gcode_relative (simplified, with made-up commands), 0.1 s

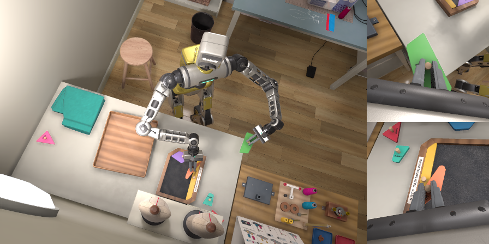R 531 -215 89, 67 -17 -72, -25 -97 0, 13. L 487 187 105, 14 -68 -72, -98 -20 0, 13. Base. Camera 702 -506 1648, -29 20 -94, 34 94 10

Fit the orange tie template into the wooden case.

T1 G91 G1 X4.8 Y-10.8 Z-0.4 A0.0 B-0.1 C-4.2 S0.2
T2 G91 G1 X0.0 Y0.0 Z0.0 A0.0 B0.0 C0.0 S0.2
